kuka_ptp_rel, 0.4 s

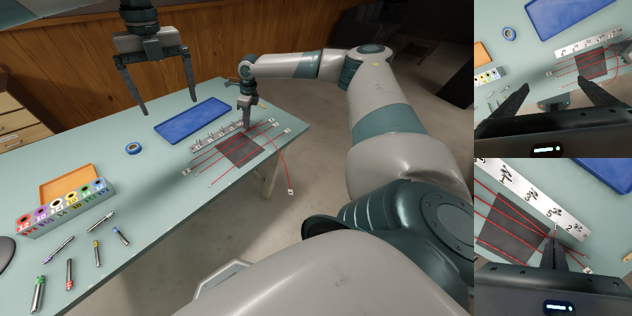R joints 98 52 -106 91 95 -81 -2, 643 -383 40, 0 0 -100, 63 -77 0, 3. L joints 112 4 -88 78 110 -98 76, 584 -79 277, 0 0 -100, 0 -100 0, 128. Torso joints 626. Camera 124 -40 527, 56 -32 -76, -49 -87 0

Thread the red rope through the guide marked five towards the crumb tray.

R: PTP_REL {A1 -0.12, A2 -0.90, A3 0.17, A4 -0.91, A5 0.17, A6 -0.08, A7 -0.02}
R: GRIP(0.2)
